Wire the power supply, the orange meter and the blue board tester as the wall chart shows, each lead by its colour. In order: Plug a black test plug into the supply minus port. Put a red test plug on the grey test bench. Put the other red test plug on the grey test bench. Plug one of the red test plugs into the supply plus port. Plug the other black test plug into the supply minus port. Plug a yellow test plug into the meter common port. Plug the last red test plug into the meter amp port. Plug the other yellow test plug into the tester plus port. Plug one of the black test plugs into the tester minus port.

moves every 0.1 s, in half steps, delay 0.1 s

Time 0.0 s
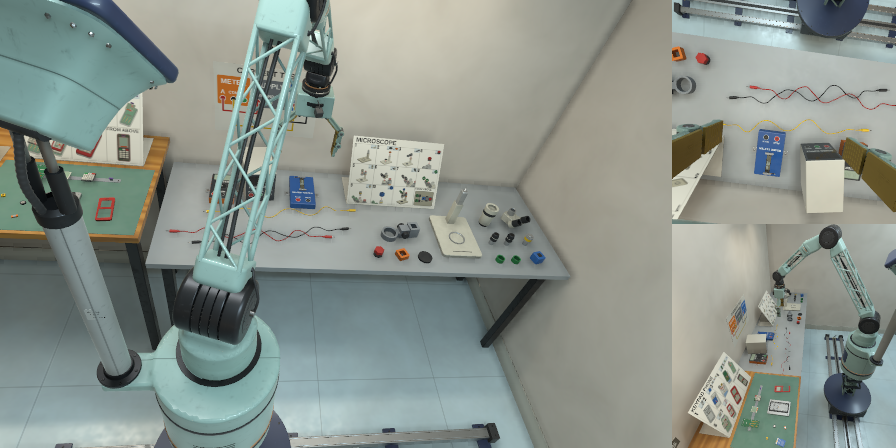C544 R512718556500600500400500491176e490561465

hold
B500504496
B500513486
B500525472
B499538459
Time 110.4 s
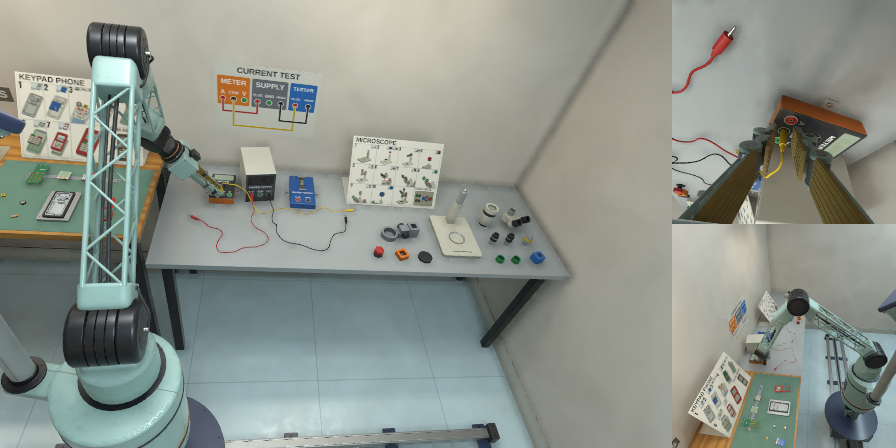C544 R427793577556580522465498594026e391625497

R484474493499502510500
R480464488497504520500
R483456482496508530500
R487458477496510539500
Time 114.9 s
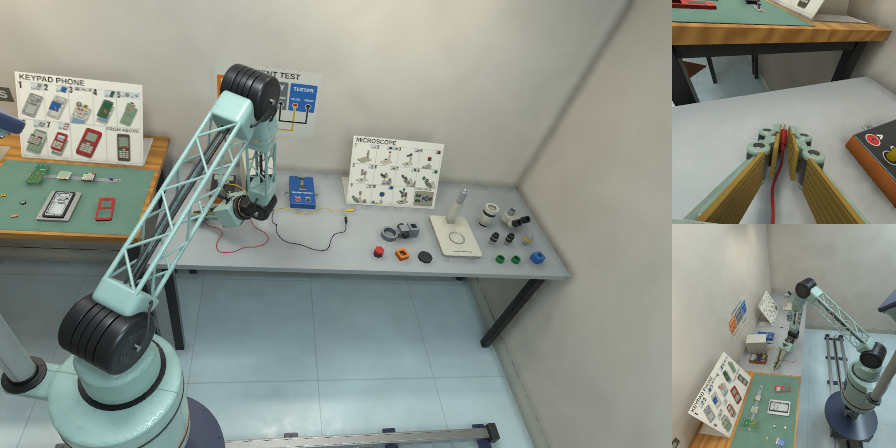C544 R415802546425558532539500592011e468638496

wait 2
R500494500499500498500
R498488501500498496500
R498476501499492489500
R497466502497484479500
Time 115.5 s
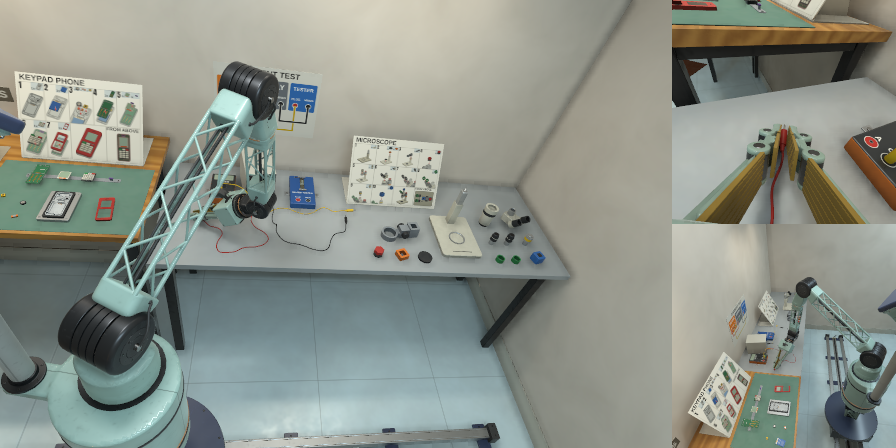C544 R415801546426560531538499592011e467636495

R496456505497476465500
R495454507495470455500
R497454511497468449500
R498458517499470445500
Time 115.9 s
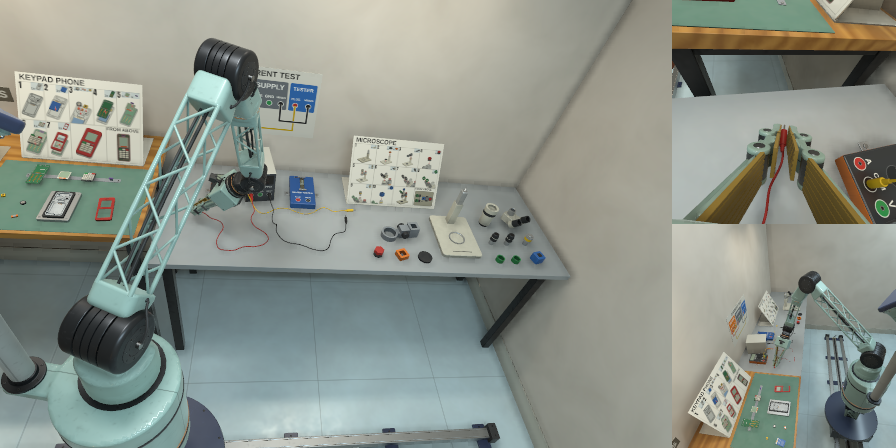C544 R415793546435573520524494597011e455621489

R499460523502472446500
R501464527505472447500
R505470529506474449500
R502476529506476453500
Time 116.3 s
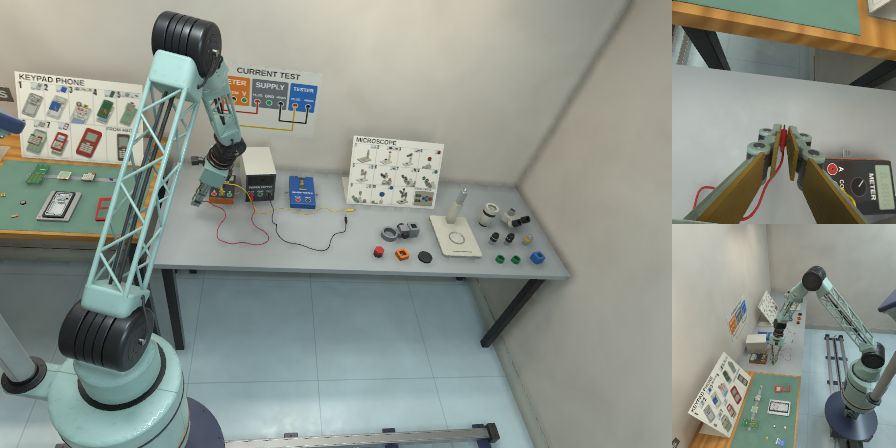C544 R415785550462592511499488599011e435607481

R503480530508478457500
R504482528507478459500
R504486528506478462500
R504488528507480464500
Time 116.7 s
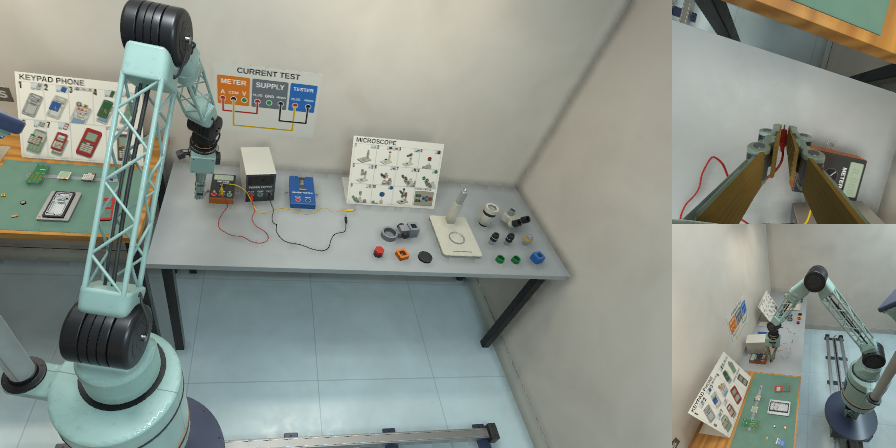C544 R416780557490599512477486596011e421602477

R506490527508480466500
R506492527507480467500
R507494528507480467500
R507496528507480467500
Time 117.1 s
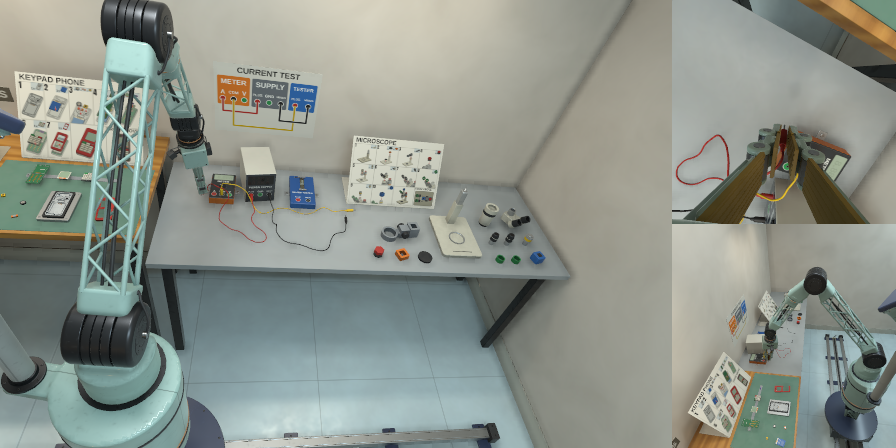C544 R417779562510598516460489591011e411601477

R507498528508480466500
R507500528509480467500
R507504528509482467500
R508506527510480469500
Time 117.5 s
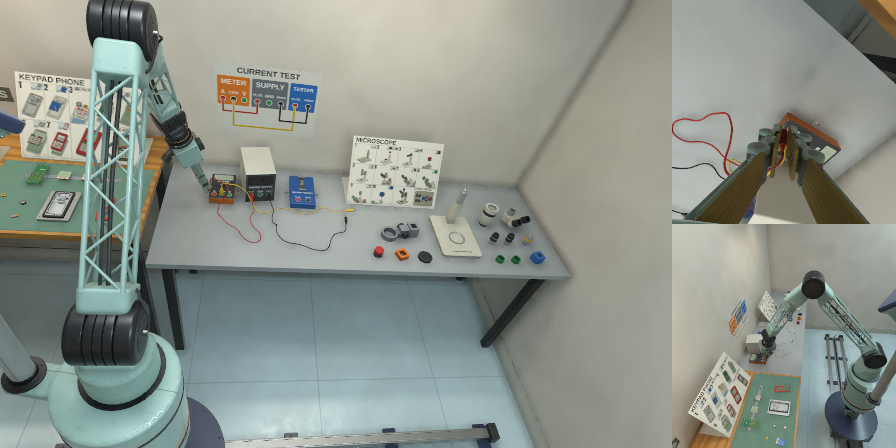C544 R419778567525594522447495585011e403603479

R508510527511480471500
R509514525514480476500
R508522523513478479500
R506528515514478483500
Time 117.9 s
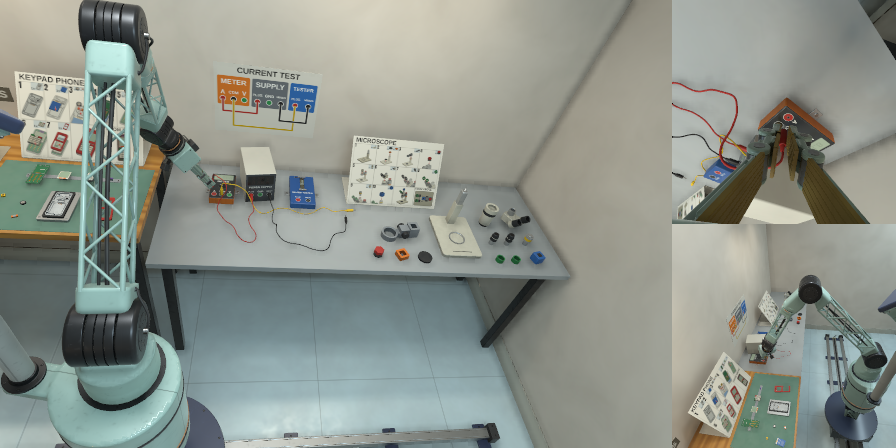C544 R421781573539585534434500575011e397607482

R503526510512478489500
R500524504509482492500
R500520500505488497500
R499512498503494501500
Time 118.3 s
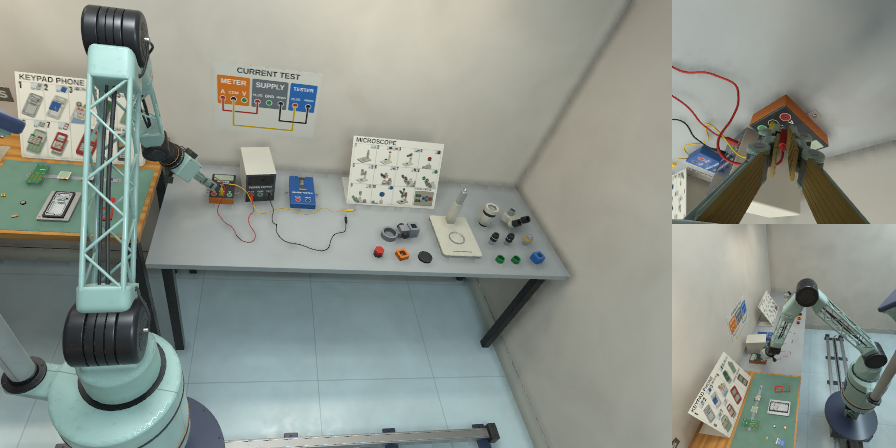C544 R422785575540580545425501566011e395611486

hold
R500502500
hold
hold
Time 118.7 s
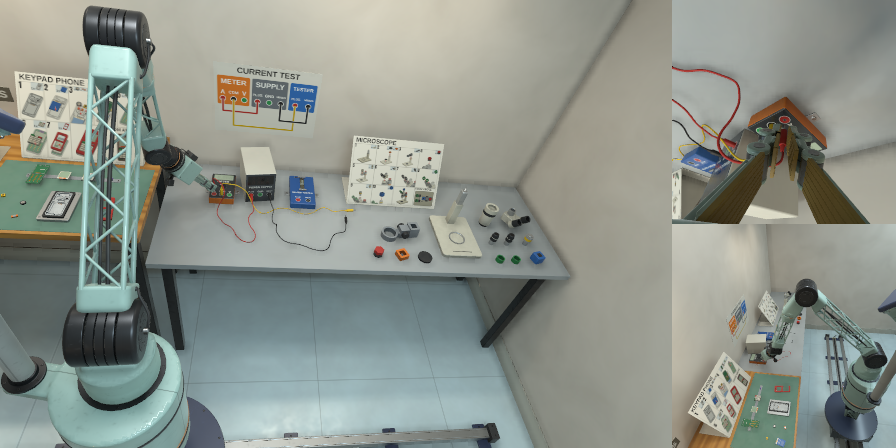C544 R422787575539579547423499564011e396612487

R499502498499500498500
R499506498501500497500
R498510497500500496500
R501512497501500497500
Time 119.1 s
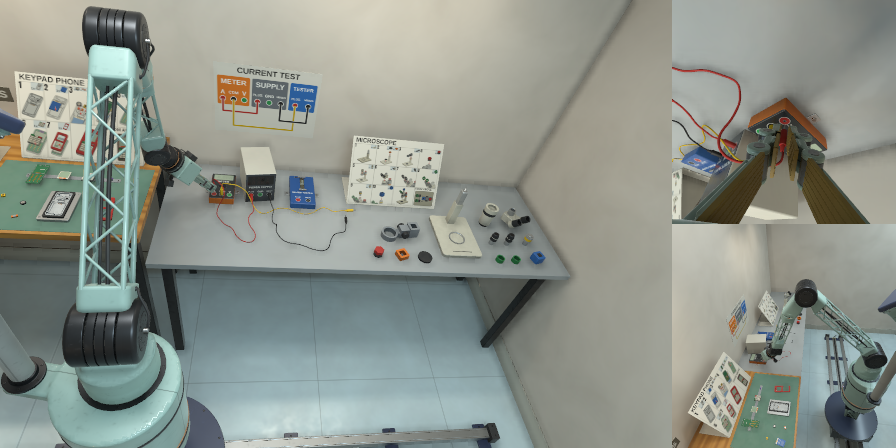C544 R421788574539579547423500564011e395613488

R501512497
R500512500
R500512500
R500512500
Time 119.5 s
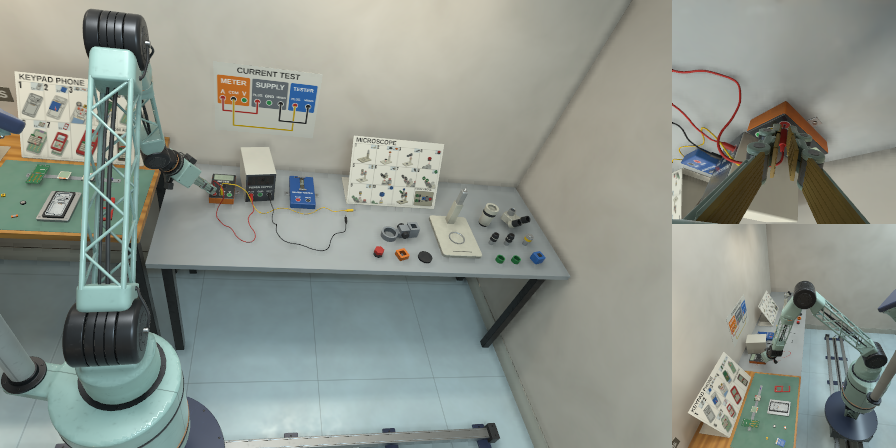C544 R421790574540578547423501564011e394614489

R502514499
R502516499
R502516499
R500516500
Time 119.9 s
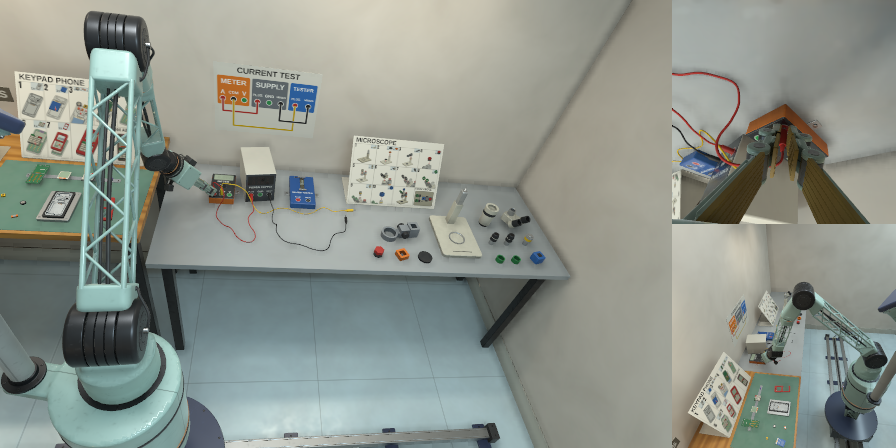C544 R421792574540578548423500564011e394616491

R500520500
hold
R502506499
R502502499
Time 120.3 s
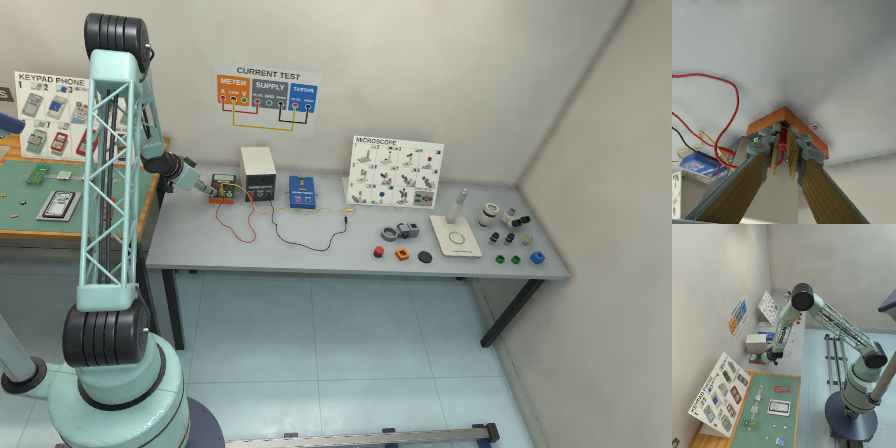C544 R421793574541578548423501564011e393617492

hold
hold
R500500500
R500498500497500499515
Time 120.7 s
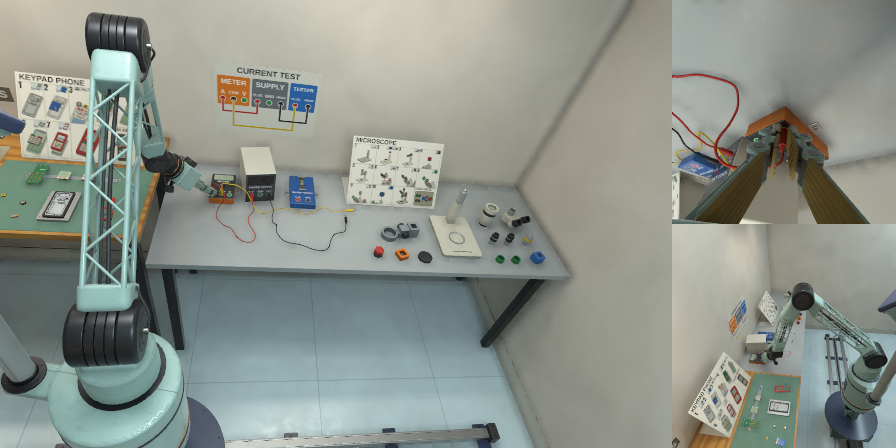C544 R421793574540578548423500564011e394617491

hold
hold
hold
hold
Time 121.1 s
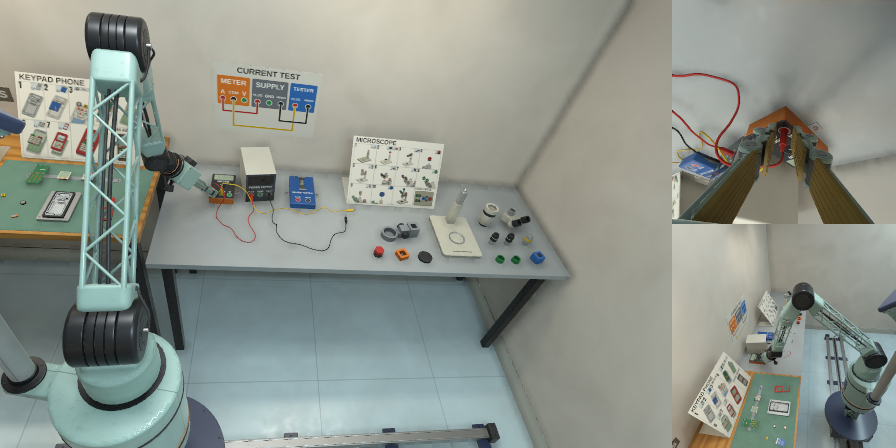C544 R421793574540579547423502564026e394617491

hold
R494488494
R487474484503498501500
R476450470503496501500
R472434458502494499500
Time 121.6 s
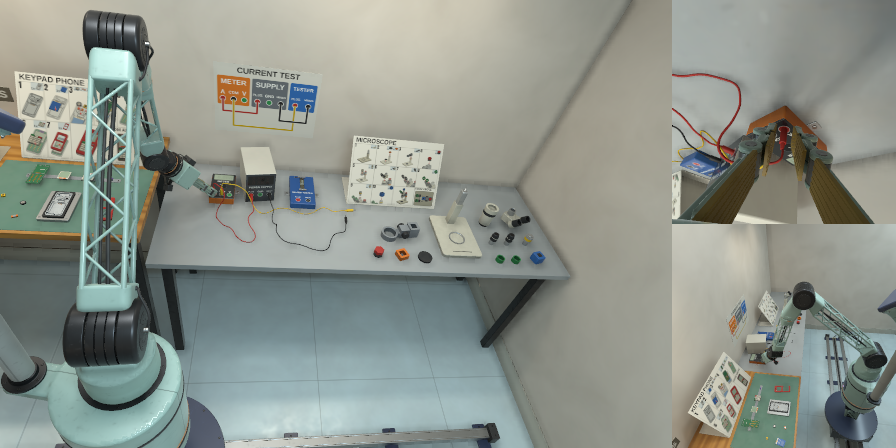C544 R420790573540578547423501563026e393614489

R474416453499490498500
R485410453494484494500
R515412462488478486500
R547424474480470481500
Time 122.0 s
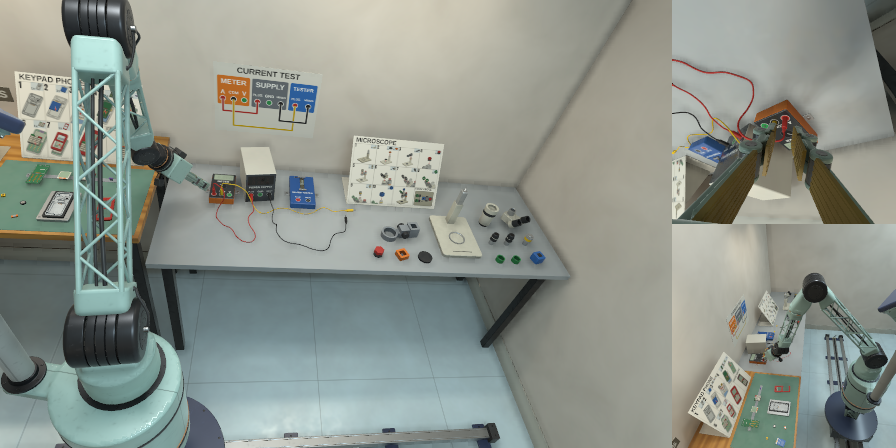C544 R415774564537578551418502557026e392600475

R577450494476470477500
R594474509473470476500
R599494518473470476500
R600498515473470476500
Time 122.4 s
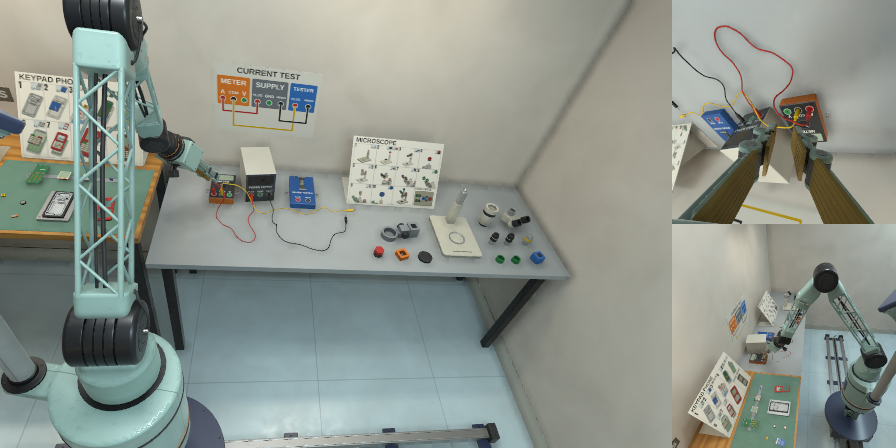C544 R429763562538579547409522536026e402592465

R598502516473470476500
R598508516474470478500
R598508516474468478500
R598510516472466479500
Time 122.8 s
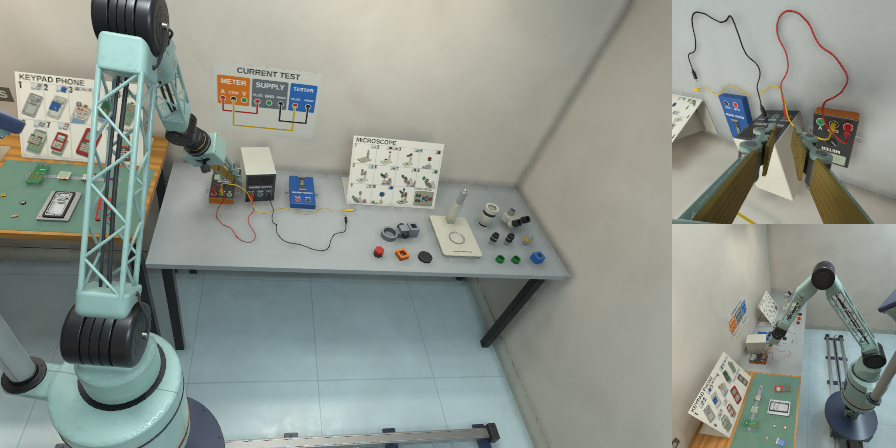C544 R449763565541582540409541509026e414594468

R598510516472466479500
R598510516473466481500
R596510515475464480500
R598512516476464481500
